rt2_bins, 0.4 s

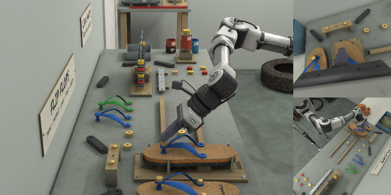R 846 288 110, 69 -6 -72, -9 -100 0, 0. Camera 975 1448 711, -6 -92 -38, -100 7 0

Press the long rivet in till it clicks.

0 133 130 149 127 128 128 230
